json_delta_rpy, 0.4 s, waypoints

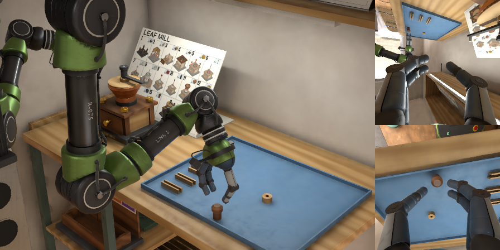R 366 -306 83, 1 5 -100, 7 100 5, 39, tips 0 -29 145, 12 27 146, -12 27 147. L 415 229 292, 37 -83 -41, 92 38 6, 33, tips 0 26 146, 12 -25 146, -12 -25 146. Base. Camera -564 -1135 880, 64 64 -44, 70 -72 -3

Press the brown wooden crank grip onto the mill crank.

{"right": {"position": {"x": -0.9, "y": -2.2, "z": -9.7}, "rotation": {"roll": -0.2, "pitch": 0.0, "yaw": -0.8}, "thumb": {"thumb_x": 0.0, "thumb_y": -0.1, "thumb_z": 0.0}, "index": {"index_x": 0.0, "index_y": 0.1, "index_z": -0.1}, "middle": {"middle_x": 0.0, "middle_y": -0.4, "middle_z": -0.1}}, "left": {"position": {"x": -0.1, "y": 0.1, "z": 0.0}, "rotation": {"roll": -0.1, "pitch": 0.0, "yaw": 0.0}, "grip": 0.27, "thumb": {"thumb_x": 0.0, "thumb_y": 0.6, "thumb_z": -0.3}, "index": {"index_x": 0.0, "index_y": 0.1, "index_z": -0.1}, "middle": {"middle_x": 0.0, "middle_y": 0.1, "middle_z": 0.0}}, "base": {"forward": 0.0, "left": -0.1, "turn_left": 0.0}}
